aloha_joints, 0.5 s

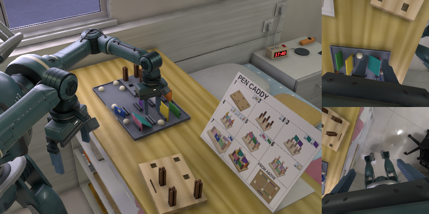R joints 124 21 -89 101 -56 96 -98, 352 -27 332, 0 0 -100, 0 -100 0, 110. L joints 65 88 -61 110 91 -94 -22, 366 444 136, 1 -1 -100, -69 -72 0, 37. Torso joints 411. Base. Camera 799 -563 980, -29 74 -60, 93 37 1
[1.129, 1.537, -1.061, 1.921, 1.586, -1.632, -0.381, 0.33, 2.172, 0.360, -1.553, 1.754, -0.972, 1.683, -1.706, 1.00, 0.411, 0.000, 0.000, 0.000]

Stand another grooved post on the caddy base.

[1.147, 1.808, -1.170, 1.808, 1.666, -1.530, -0.702, 0.33, 2.171, 0.359, -1.554, 1.756, -0.974, 1.682, -1.706, 1.00, 0.412, 0.000, 0.000, 0.000]
